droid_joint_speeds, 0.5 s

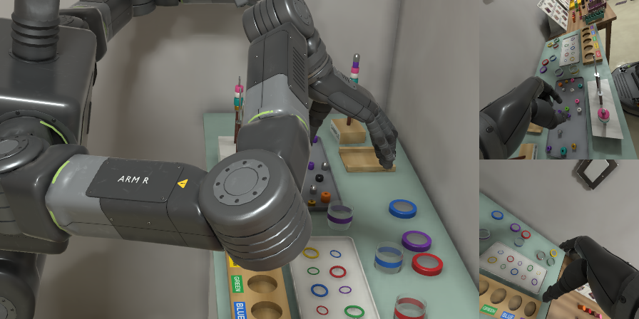R joints 111 35 -72 114 -106 101 -106, 472 -98 1054, 0 0 -100, 100 0 0, 96, tips 15 -12 123, 21 106 124, 4 106 125, -13 107 122, -28 104 102. L joints 106 75 -95 85 128 -79 -54, 453 390 920, -16 -8 -98, -43 90 0, 10, tips 15 -29 124, 15 -64 125, 7 -44 74, -10 -40 66, -21 -39 59. Torso joints 204. Base. Camera 235 -1071 1584, 8 87 -48, 100 -7 4

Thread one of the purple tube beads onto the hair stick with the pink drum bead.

[0.00, 0.00, 0.00, 0.00, 0.00, 0.00, 0.00, 0.00, 0.000, 0.000, 0.000, 0.000, 0.000, 0.000, 0.000, 0.000, 0.000, 0.000, 0.000, 0.000, 0.000, 0.000, 0.000, -0.33, -0.20, -0.05, -0.18, -0.08, 0.56, 0.20, 0.90, 0.000, 0.000, 0.000, 0.000, 0.000, 0.000, 0.000, 0.000, 0.000, 0.000, 0.000, 0.000, 0.000, 0.000, 0.000, 0.000, 0.000, 0.000, 0.000]
